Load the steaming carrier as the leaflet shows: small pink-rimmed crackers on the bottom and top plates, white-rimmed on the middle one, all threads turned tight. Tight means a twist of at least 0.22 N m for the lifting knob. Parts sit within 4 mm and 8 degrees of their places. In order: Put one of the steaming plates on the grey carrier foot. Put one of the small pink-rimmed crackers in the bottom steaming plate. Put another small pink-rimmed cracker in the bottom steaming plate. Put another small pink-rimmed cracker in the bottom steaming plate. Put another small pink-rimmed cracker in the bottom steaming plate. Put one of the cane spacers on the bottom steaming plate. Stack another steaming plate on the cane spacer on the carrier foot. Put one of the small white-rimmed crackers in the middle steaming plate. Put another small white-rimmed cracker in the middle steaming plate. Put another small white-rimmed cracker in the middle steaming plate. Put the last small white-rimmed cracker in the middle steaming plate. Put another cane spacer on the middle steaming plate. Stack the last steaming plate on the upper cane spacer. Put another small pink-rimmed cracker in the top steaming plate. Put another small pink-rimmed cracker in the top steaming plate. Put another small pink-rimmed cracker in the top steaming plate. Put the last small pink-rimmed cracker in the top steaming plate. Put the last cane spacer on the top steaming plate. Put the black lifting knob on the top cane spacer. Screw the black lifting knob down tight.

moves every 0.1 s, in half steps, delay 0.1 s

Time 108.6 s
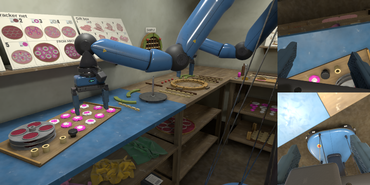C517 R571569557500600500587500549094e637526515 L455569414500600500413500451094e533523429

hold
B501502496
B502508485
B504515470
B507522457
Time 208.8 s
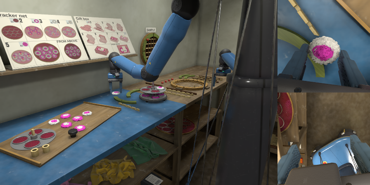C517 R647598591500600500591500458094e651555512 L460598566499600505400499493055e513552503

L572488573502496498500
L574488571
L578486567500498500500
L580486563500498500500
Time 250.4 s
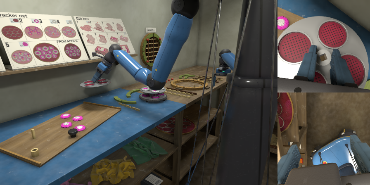C517 R647598591500600500591500458094e651555512 L432571548440578517525498597027e522560490

L581486575502524504500
L584486571504526504500
L586486568504526502500
L588486566502524502500
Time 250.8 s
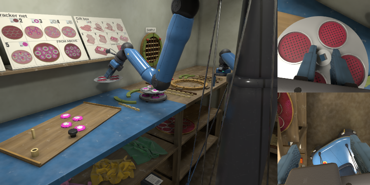C517 R647598591500600500591500458094e651555512 L450568564442576529543498590027e528562491

L590486562502524504500
L595488558502526504500
L597490554502526502500
L599490550504526502500
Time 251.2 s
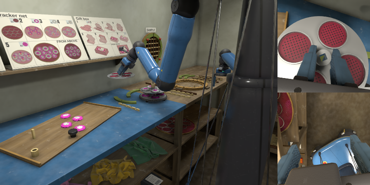C517 R647598591500600500591500458094e651555512 L471566577447574540559498581027e534562492

L599492546504526502500
L602498542502526502500
L604502539500526500500
L606504535500528500500
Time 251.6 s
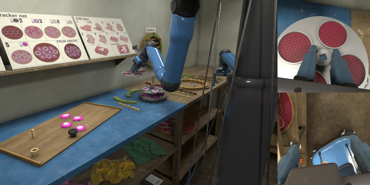C517 R647598591500600500591500458094e651555512 L490565586453573550572498570027e539563491

L604510529498528500500
L601514522498526500500
L583516515498522500500
L562514508498516500500
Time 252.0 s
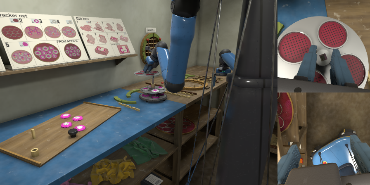C517 R647598591500600500591500458094e651555512 L513568593464574557584499554027e543564490

L534508504498510500500
hold
hold
hold
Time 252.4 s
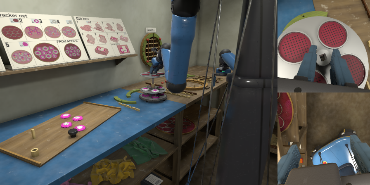C517 R647598591500600500591500458094e651555512 L522570594469574559588500547027e545564489

L500508498
L502518496
L502524496
L500524498
